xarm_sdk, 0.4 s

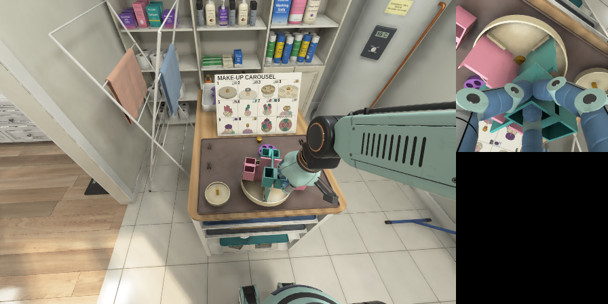R 315 17 1070, 24 4 -97, -2 100 3, 0, tips 0 -7 145, 7 4 145, -8 5 146. Base. Camera 49 206 1533, 64 -4 -76, -6 -100 0
arm.set_servo_cartesian([315.3, 17.3, 1069.8, 178.1, 13.7, -179.0])
arm.set_gripper_position(0)
arm.move_thumb(0.0, -7.0, 145.5)
arm.move_index(7.0, 4.0, 145.5)
arm.move_middle(-7.6, 4.8, 145.9)
base.move(0.0, 0.0, 0.0)

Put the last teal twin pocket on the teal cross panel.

arm.set_servo_cartesian([319.4, 21.3, 1058.2, 177.7, 13.8, -179.0])
arm.set_gripper_position(75)
arm.move_thumb(0.0, 10.1, 134.5)
arm.move_index(-15.0, -7.0, 129.5)
arm.move_middle(14.4, -10.2, 128.9)
